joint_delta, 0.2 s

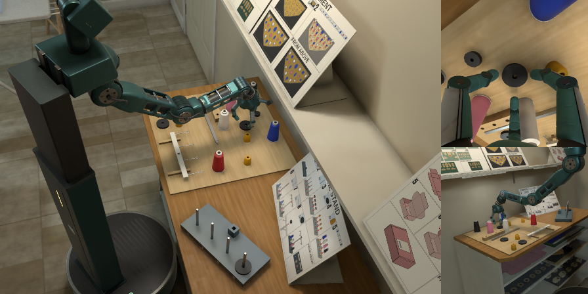R joints 15 46 57 15 -65 157, 665 -127 52, 0 1 -100, -99 -12 0, 65, tips 0 -41 152, 35 20 152, -35 20 152. Torso joints 640. Base. Camera -432 -1073 1440, 48 48 -74, 74 -68 4

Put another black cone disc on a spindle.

R500497462506540487499t500500500i500500500m500500500 B500500500
